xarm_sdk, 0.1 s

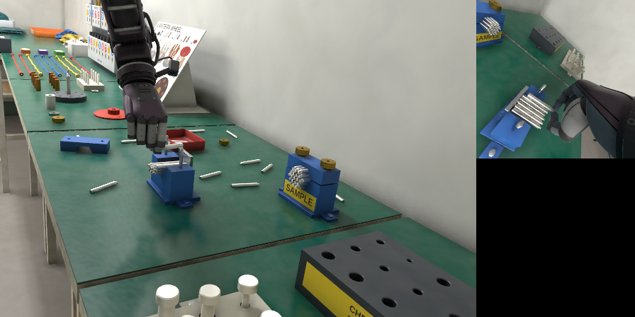R 427 0 81, 4 1 -100, 37 -93 0, 0, tips 14 30 90, 16 44 92, 6 38 53, -8 36 47, -18 35 43. Base. Camera 482 -668 312, 13 94 -32, 99 -9 11
arm.set_servo_cartesian([426.7, -0.4, 80.7, 179.8, -2.2, 21.9])
arm.set_gripper_position(0)
arm.move_thumb(13.7, 30.1, 89.6)
arm.move_index(16.1, 43.8, 91.8)
arm.move_middle(5.6, 38.3, 52.6)
arm.move_ring(-8.1, 35.6, 47.4)
arm.move_little(-18.2, 35.0, 42.8)
base.move(0.0, 0.0, 0.0)

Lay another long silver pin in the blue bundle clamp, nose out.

arm.set_servo_cartesian([427.3, -0.1, 78.8, 179.8, -2.2, 22.0])
arm.move_thumb(17.2, 46.7, 80.6)
arm.move_index(20.0, 26.4, 76.9)
arm.move_middle(5.6, 37.9, 53.0)
arm.move_ring(-8.2, 35.3, 47.2)
arm.move_little(-17.7, 34.2, 43.3)
